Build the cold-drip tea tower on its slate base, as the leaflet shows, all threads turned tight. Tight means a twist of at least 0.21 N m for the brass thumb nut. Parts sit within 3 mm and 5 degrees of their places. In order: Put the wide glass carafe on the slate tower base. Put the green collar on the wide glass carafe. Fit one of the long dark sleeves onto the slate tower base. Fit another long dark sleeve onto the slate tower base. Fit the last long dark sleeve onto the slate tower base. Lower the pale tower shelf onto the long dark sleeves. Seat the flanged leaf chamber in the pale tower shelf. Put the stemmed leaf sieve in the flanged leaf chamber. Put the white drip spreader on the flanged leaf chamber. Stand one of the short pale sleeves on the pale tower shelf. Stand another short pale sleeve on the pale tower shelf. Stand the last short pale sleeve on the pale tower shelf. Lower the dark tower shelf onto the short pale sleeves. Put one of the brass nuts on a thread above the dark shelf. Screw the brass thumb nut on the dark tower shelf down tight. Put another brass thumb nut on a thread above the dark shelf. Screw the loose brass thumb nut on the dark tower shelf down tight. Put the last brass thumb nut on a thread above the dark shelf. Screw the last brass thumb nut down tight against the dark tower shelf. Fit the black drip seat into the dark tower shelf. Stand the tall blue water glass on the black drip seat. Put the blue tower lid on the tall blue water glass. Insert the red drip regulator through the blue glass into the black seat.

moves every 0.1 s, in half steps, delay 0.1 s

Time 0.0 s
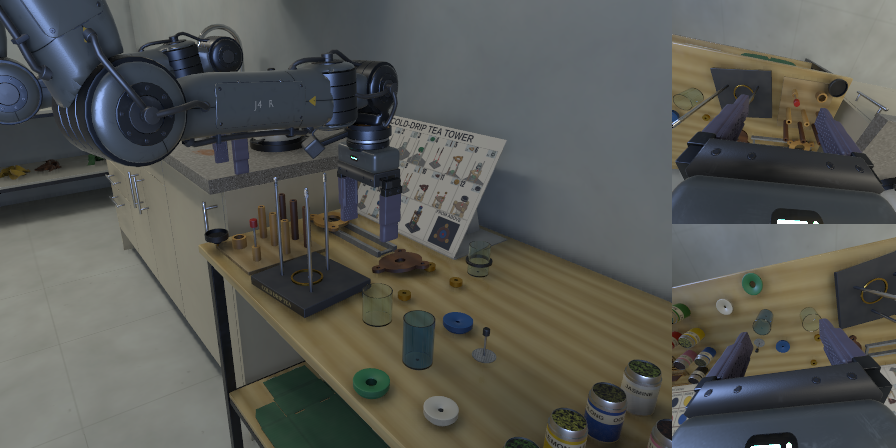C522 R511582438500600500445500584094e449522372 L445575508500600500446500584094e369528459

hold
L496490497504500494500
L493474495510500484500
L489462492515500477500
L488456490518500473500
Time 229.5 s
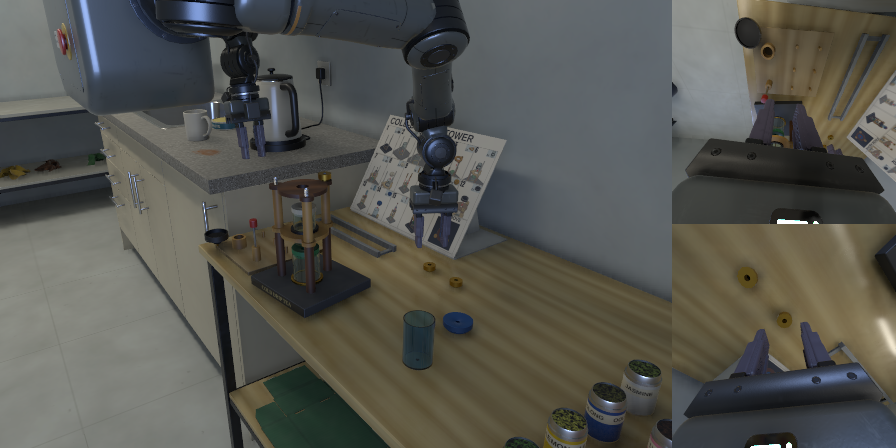C522 R550625511500600500400500496046e535510454 L450581548508598485588500547029e391485601

hold
R500500500500498500500
hold
hold
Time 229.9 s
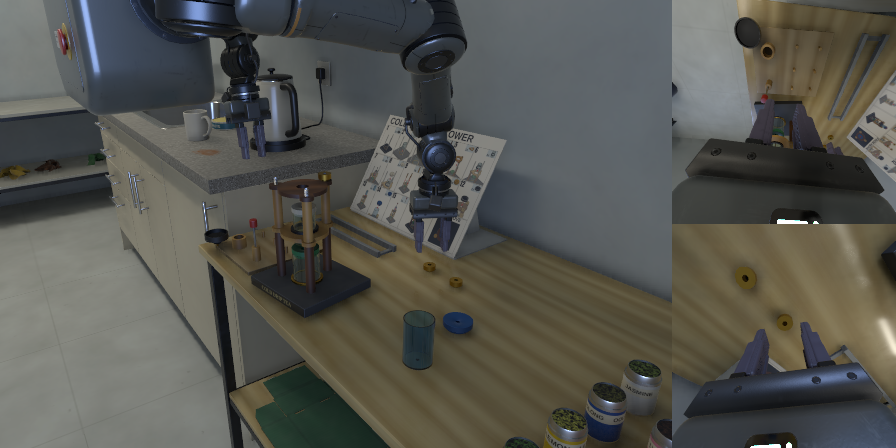C522 R550627511500600500400500495046e534511454 L450581548508598485588500547029e391486601

R499514503
R498532505
R497542504
R498540501e483542511
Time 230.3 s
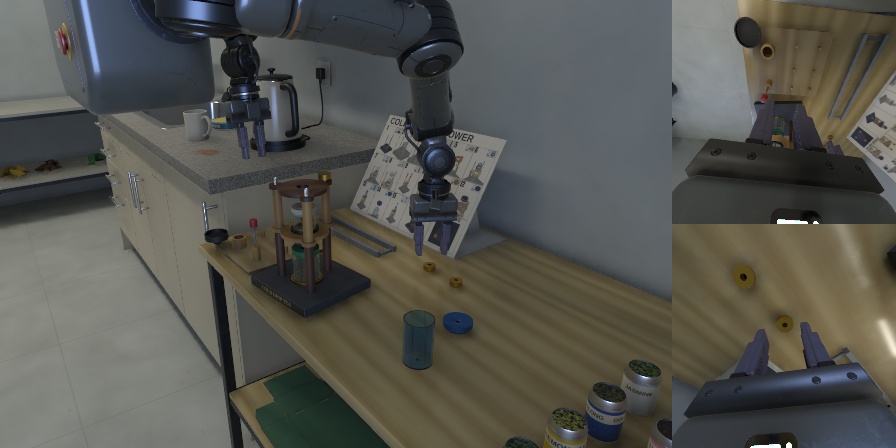C522 R550631512500600500400500495046e532515456 L450581548508598485588500547029e391486601

R500538500499500498500e481540507
R500534500
R500520500
hold
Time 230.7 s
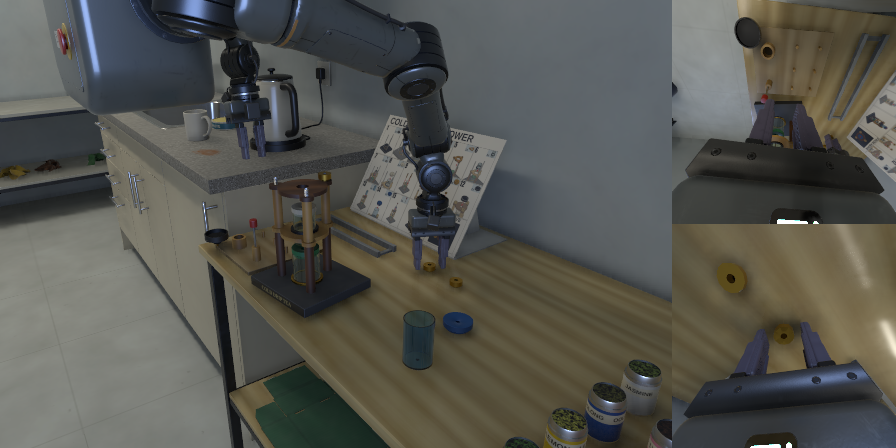C522 R550639512500600500400500495046e528522458 L450581548508598485588500547029e391485601

hold
R500500500500500500476
R500500500
hold
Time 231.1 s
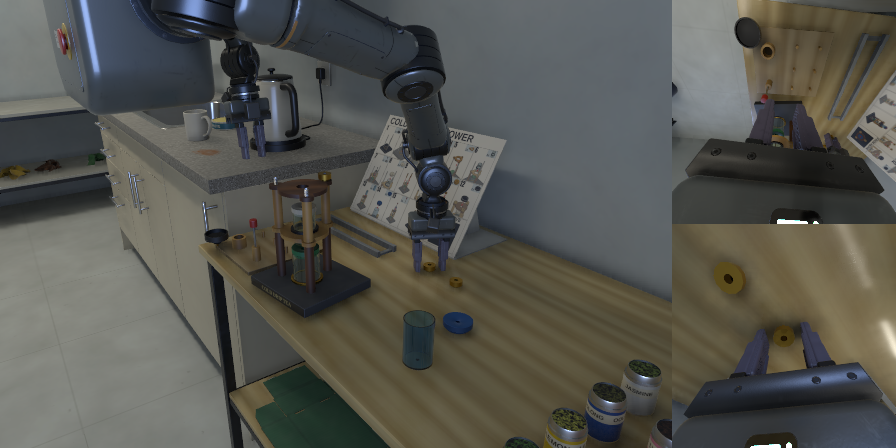C522 R550639512501600500400501495046e528522458 L450581548508598485588500547029e391485601

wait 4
R500500500500500500494
hold
hold
R496476502
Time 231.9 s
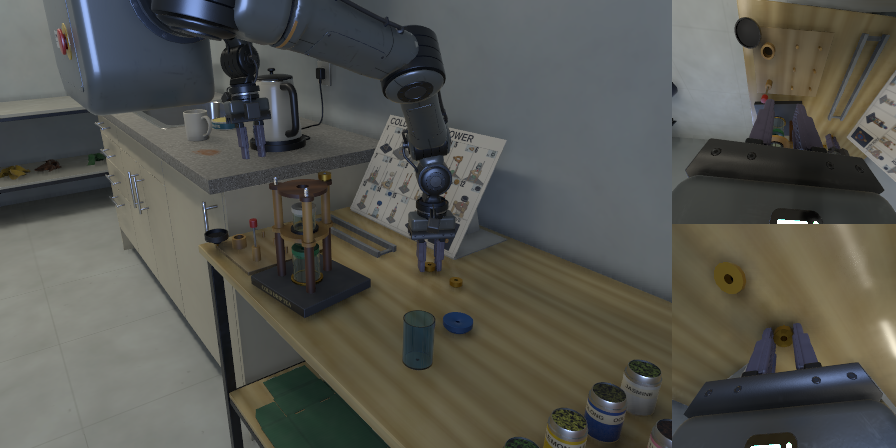C522 R550639512501600500400501495027e528522458 L450581548508598485588500547029e391485601

R490454507
R476442523
R450444540
R433446550
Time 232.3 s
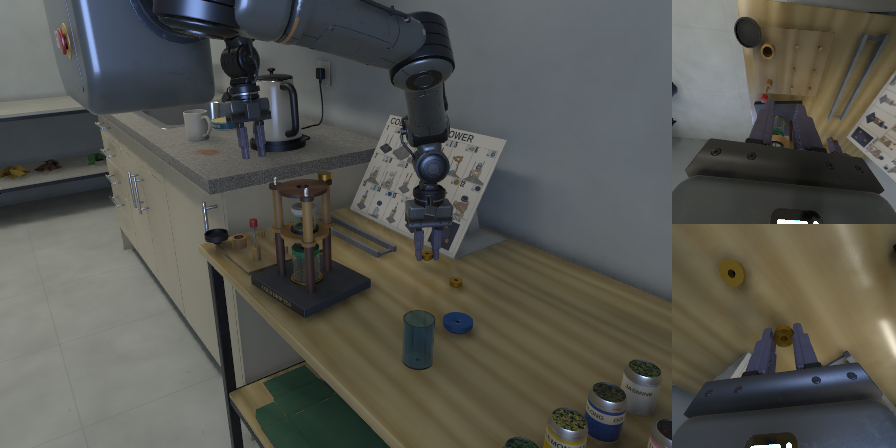C522 R546629515501600500400501495027e531515457 L451581548508598485588500547029e391485601

R429450555e484472536
R427452555498498501500e476474543
R427452555e473476540
R429452555e471478541
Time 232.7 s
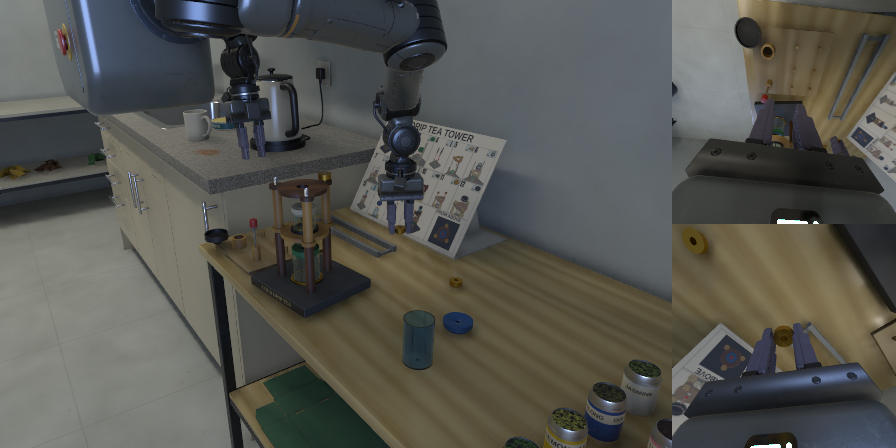C522 R530618527501600500400501494027e527509466 L450581548508598485588500547029e391486601

R430452552501498502500e472478538
R425450543e475476532
R423446533
R422444518
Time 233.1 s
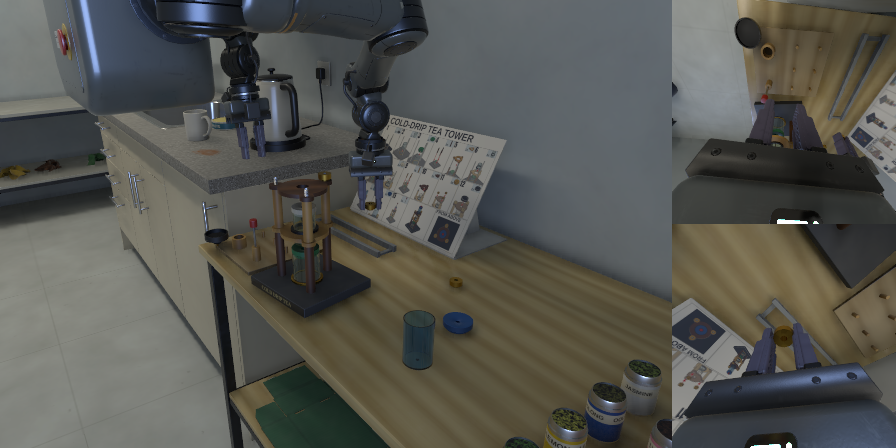C522 R516608537500600500400500493027e522505472 L450581548508598485588500547029e391486601

R420442501500498500500
R425440479e508462494
R430442461e514448491
R435446445498498501500e516446483 Le500500500
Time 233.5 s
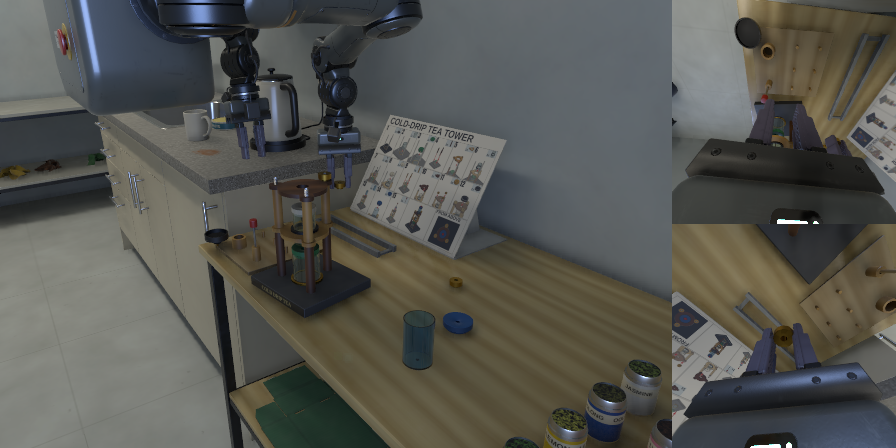C522 R499595537500600501400500492027e522498473 L450581548508598485588500547029e391486601

R440450436e515440481
R445452429e519448475
R446452426e512448479
R448454425498498501500e505444482
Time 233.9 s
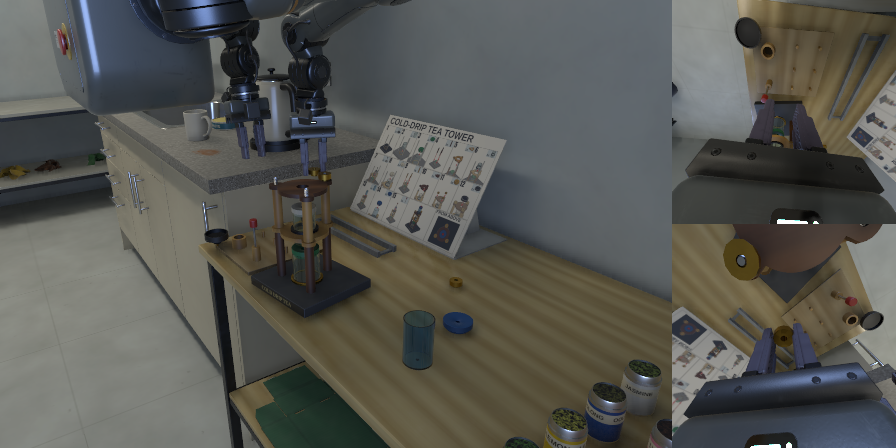C522 R485584524501600500400501492027e525486469 L450581548508598485588500547029e391485601

R446454426e505452482
R447456428e507470483
R452462432e506474486
R466486452
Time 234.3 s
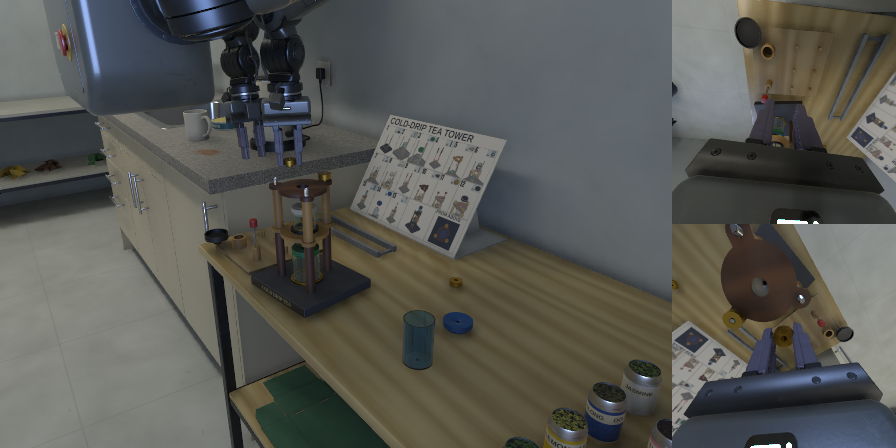C522 R474574507501600500400501491027e526476465 L450581548508598485588500547029e391486601

R479512470
R489518487
R496514497
R500510500
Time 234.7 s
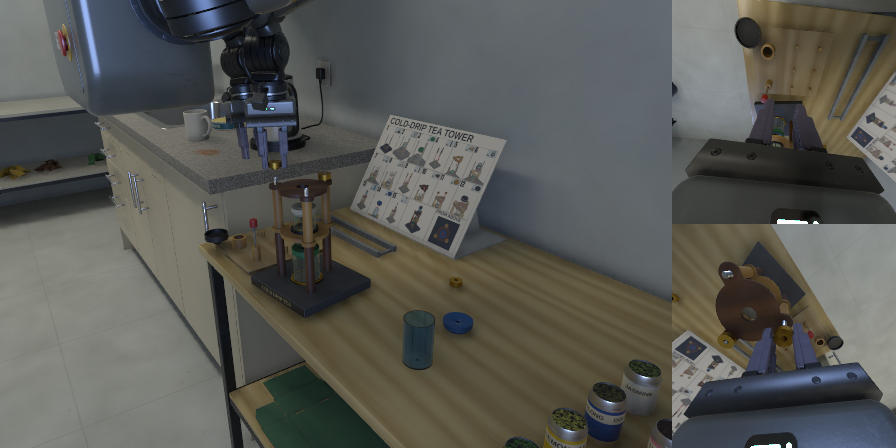C522 R468574500500600500400500491027e526476466 L450581548508598485588500547029e391486601

R500508500501498502500
hold
R500500500500500500500
R500500500
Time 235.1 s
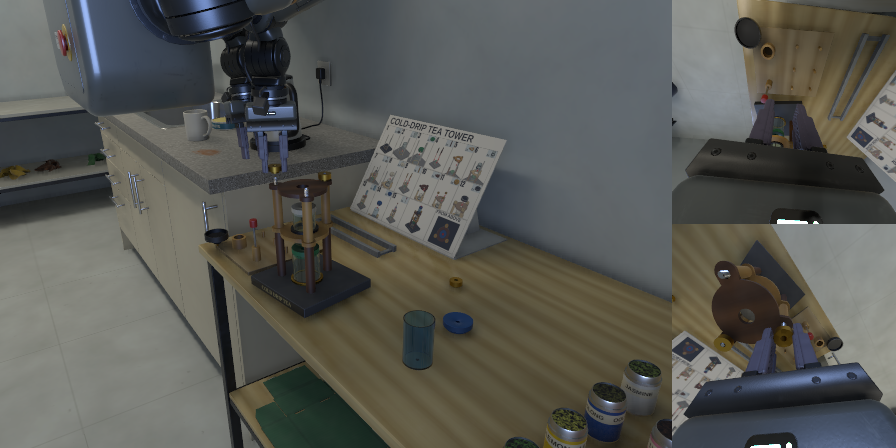C522 R468575500500600500401500490027e526477466 L450581548508598485588500547029e391486601

hold
hold
hold
R500502500
R500506500
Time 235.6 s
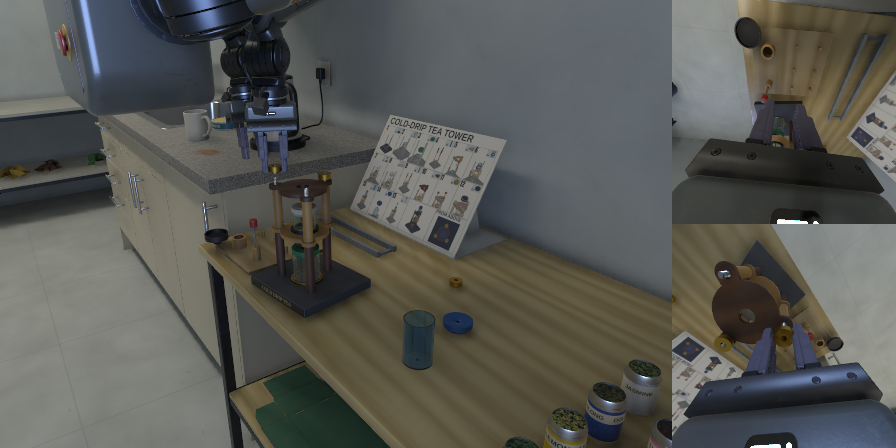C522 R468576500500600500400500490027e526477466 L450581548508598485588500547029e391486601

R500508500
R500510500
R500510500
R500510500
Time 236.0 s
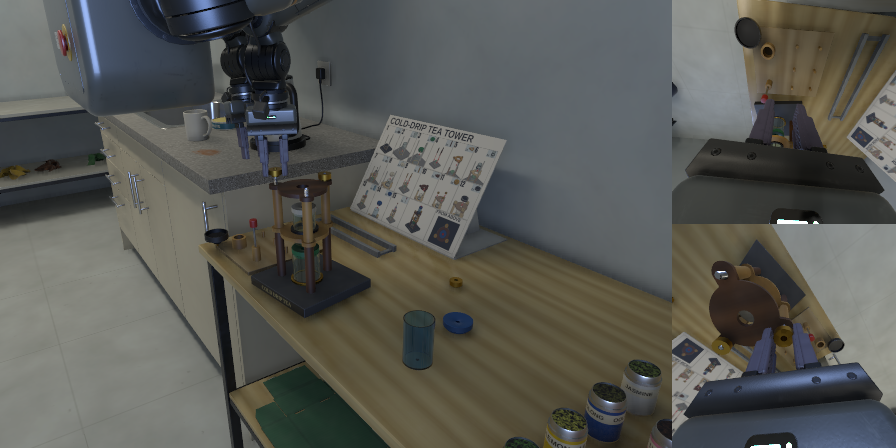C522 R468578500500600500400500490027e526479466 L450581548508598485588500547029e391486601

R500508500
R500508500
R500510500
R500510500
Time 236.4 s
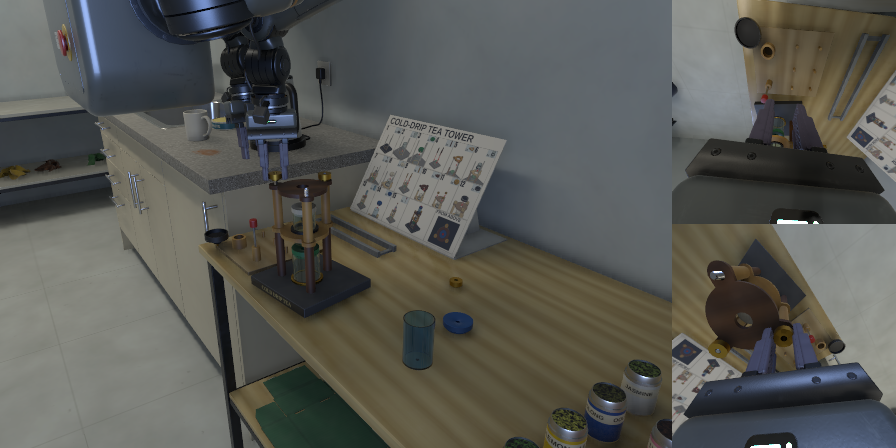C522 R468580500500600500400500490027e526480467 L450581548508598485588500547029e391486601

R500508500
R500500500
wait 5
R500500500500500500510
R500500500500500500507
hold
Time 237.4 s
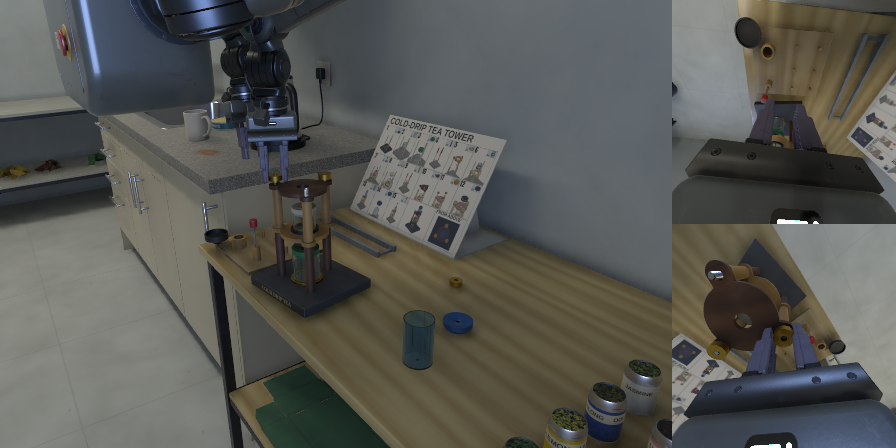C522 R468580500500600500401500490027e526481467 L450581548508598485588500547029e391486601

hold
hold
hold
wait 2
R500500500500454500500
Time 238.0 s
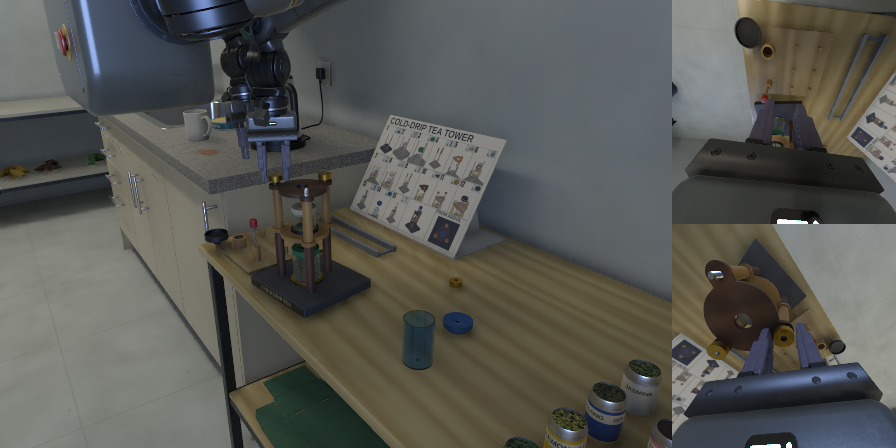C522 R468580500500600500401500490034e526481467 L450581548508598485588500547029e391486601

R500500500500408500500
R500500500500392500500e489474505
R501500502500390500500
R501500502500390500500
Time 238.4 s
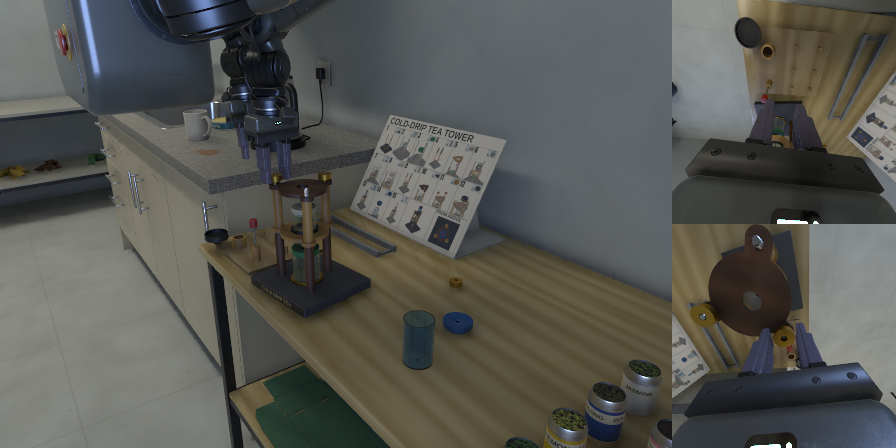C522 R468580500500600500427500431034e525478467 L450581548508598485588500547029e391486601

R500500500500390500500
R499500498500390500500e487472504
R500498500500390500500
R500498500500390500500
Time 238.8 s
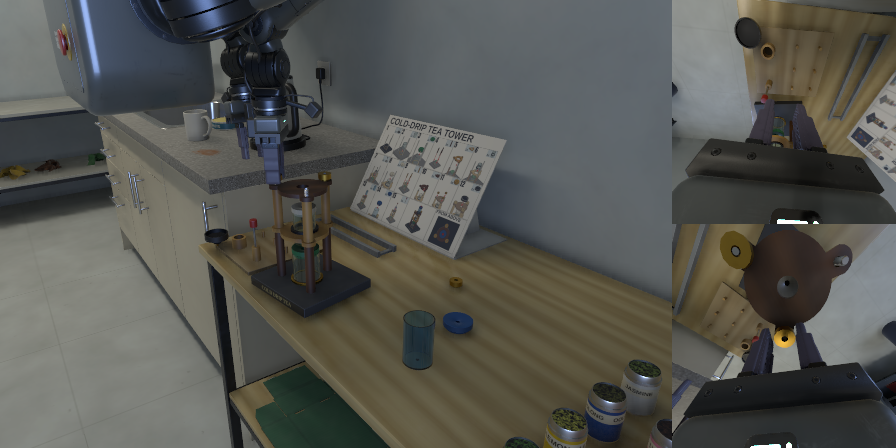C522 R468580500500600500503500400034e522472468 L450581548508598485588500547029e391486601

R500500500500392500500e488478503
R500500500501392502500
R500500500501390502500e483472502
R500500500500390500500
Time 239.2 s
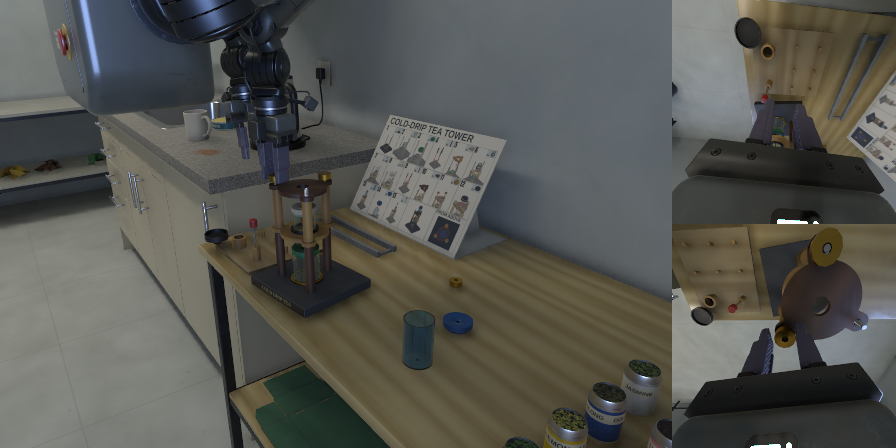C522 R468580500500600500582500443034e519466469 L450581548508598485588500547029e391486601

R500500500500390500500
R500500500500390500500
R500500500500390500500e480476505
R499500498500390500500
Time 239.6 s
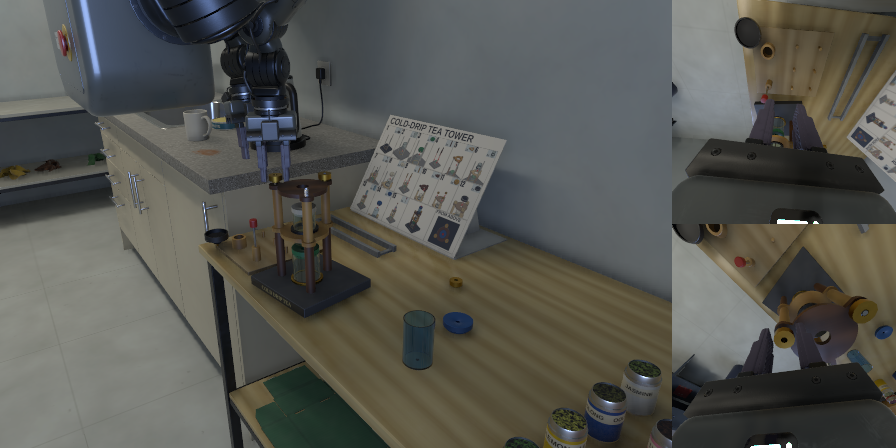C522 R468580500500600500597500523034e514461470 L450581548508598485588500547029e391486601

R500500500500390500500e478474504
R500500500500392500500
R500500500501392502500
R500500500501390502500e491488500
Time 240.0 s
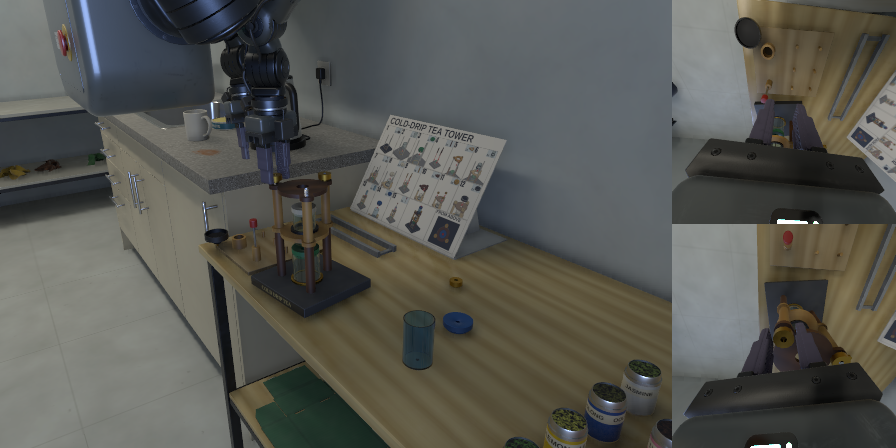C522 R468580500500600500549500587034e510455471 L450581548508598485588500547029e391486601

R502500499500390500500e496496500
R501500502500390500500e496498500
R501500502500390500500e504504500
R500498500500392500500
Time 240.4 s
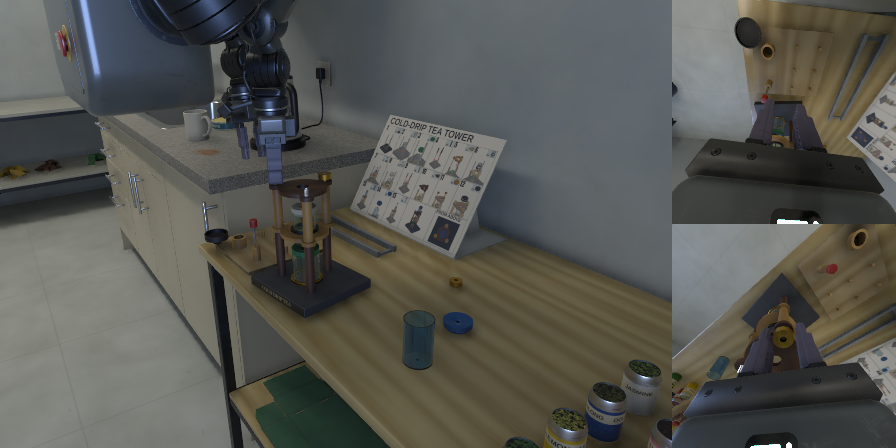C522 R468580500500600500467500595034e510455471 L450581548508598485588500547029e391486601

R500500500500394500500
R500500500500406500500
R500500500500424500489
R500500500500456500500
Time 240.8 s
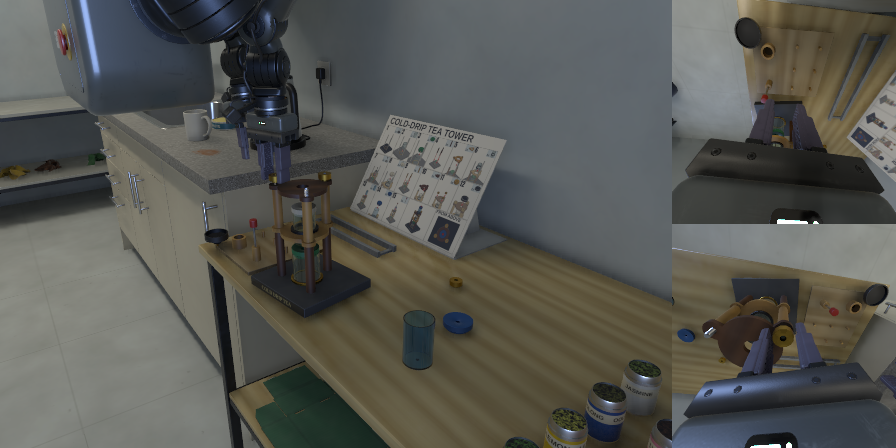C522 R468580500500600500414500551034e506452472 L450581548508598485588500547029e391485601

R500500500500484500500
hold
hold
hold
R500500500500500500500
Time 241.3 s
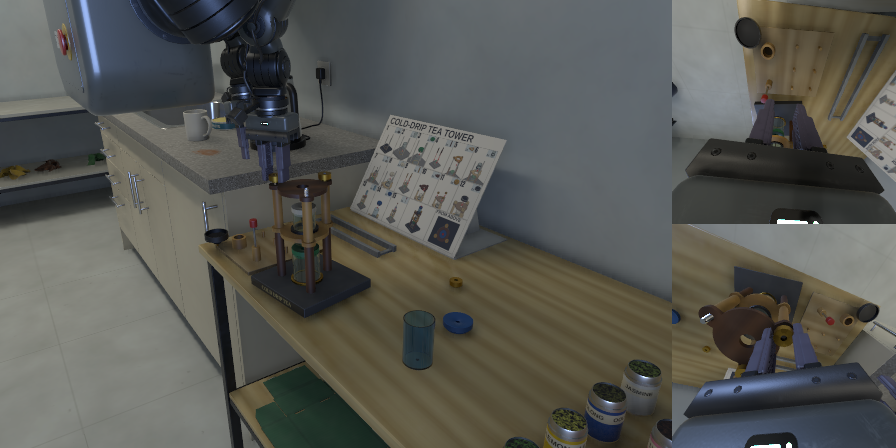C522 R468580500500600500410500544027e506452472 L450581548508598485588500547029e391485601

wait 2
R500500500500546500500
R500500500500592500500
R498500501500608500500
R498500501500610500500
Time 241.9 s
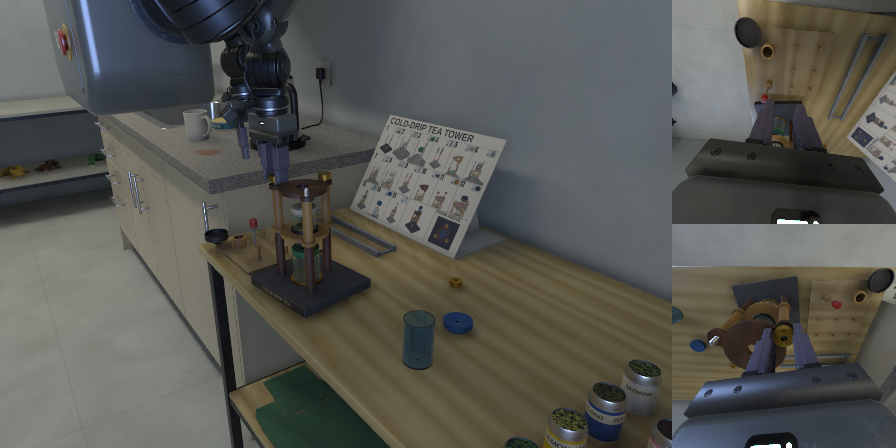C522 R468580500500600500447500585027e510455471 L450581548508598485588500547029e391485601

R498500501500610500500e520520495
R498500501500610500500
R498500501500610500500
R499500503501610502500
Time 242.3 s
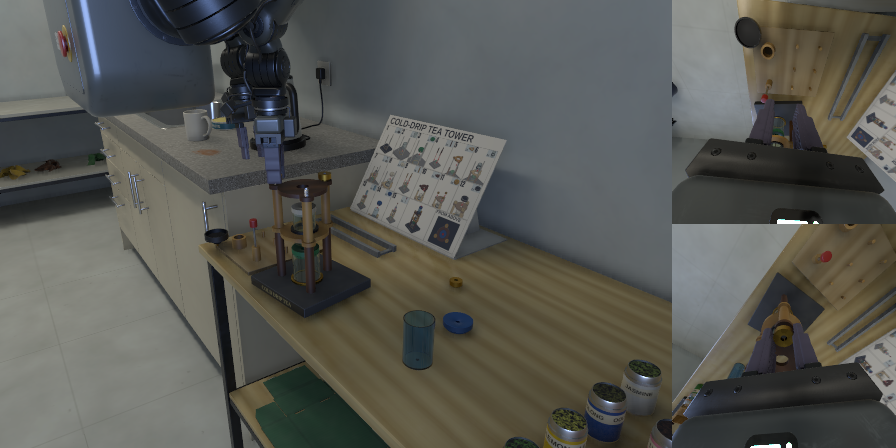C522 R468580500501600500528500596027e514460470 L450581548508598485588500547029e391486601

R497500504501610502500e518522496
R497500504500610500500
R497500504500608500500
R499500503502610499500
